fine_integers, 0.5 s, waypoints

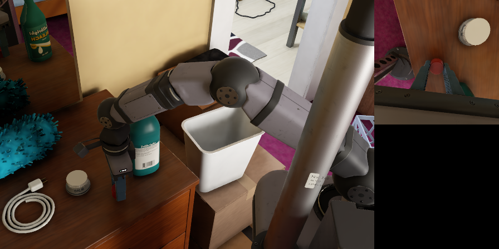R 196 509 40, 0 1 -100, 88 47 1, 34. Camera -471 312 920, 73 3 -68, 10 -99 6
19621,50872,3967,-16194,-26901,-136,3446

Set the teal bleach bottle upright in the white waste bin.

20007,50467,19371,-8190,-30377,-158,47
